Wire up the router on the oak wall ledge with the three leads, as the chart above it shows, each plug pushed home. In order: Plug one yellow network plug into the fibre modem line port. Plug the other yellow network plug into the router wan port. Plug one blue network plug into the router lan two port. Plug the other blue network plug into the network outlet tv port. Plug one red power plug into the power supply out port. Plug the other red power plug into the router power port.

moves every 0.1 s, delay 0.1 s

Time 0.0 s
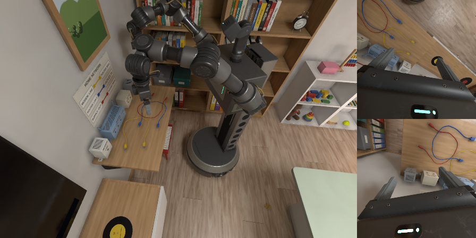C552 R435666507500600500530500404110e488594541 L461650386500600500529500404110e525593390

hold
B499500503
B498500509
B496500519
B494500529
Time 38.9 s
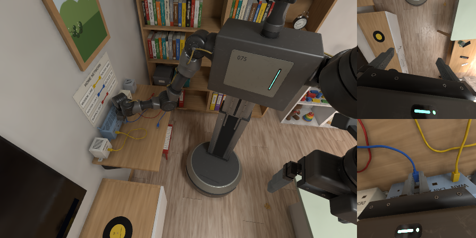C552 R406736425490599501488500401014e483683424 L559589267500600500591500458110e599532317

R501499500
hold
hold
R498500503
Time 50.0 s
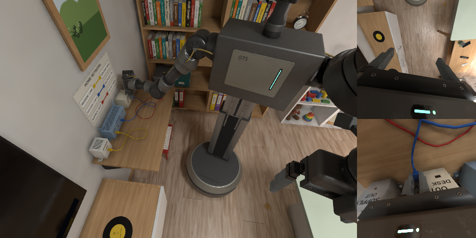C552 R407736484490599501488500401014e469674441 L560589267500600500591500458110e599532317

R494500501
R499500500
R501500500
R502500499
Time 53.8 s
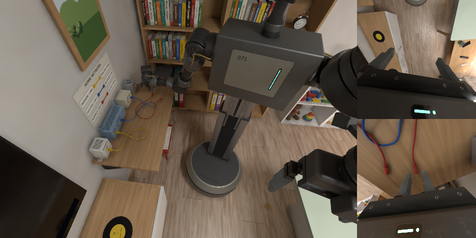C552 R445734501503599511409498542028e503683462 L559589267500600500591500458110e599532317

hold
hold
R500510501500500500500
R500520502
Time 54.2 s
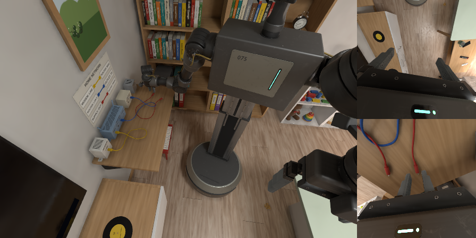C552 R446734502504599511410499544028e503682463 L559589267500600500591500458110e599532317

R500524500
R500522499500500500500
R500514499
hold
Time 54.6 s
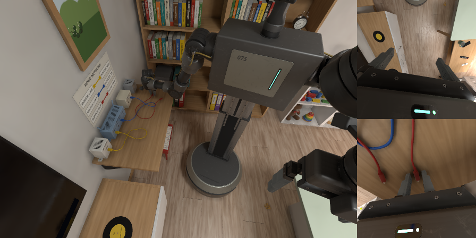C552 R446744502505599510411500545028e497684453 L559589267500600500591500458110e599532317

hold
R501499501500500500472
hold
hold
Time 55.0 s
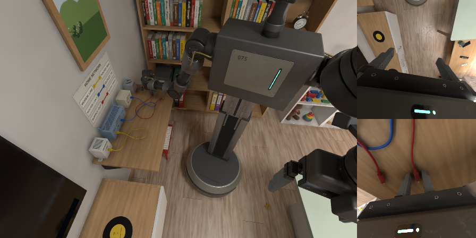C552 R446744502505599510411500545028e496684452 L559589267500600500591500458110e599532317

hold
hold
hold
hold
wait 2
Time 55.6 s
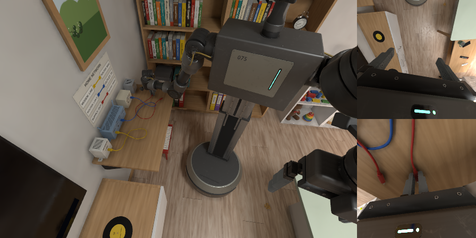C552 R446744502505599510411500545010e496684452 L559589267500600500591500458110e599532317

R500491500500499500500
R500480500501497500500
R498467502504490503500
R495461503505482505500
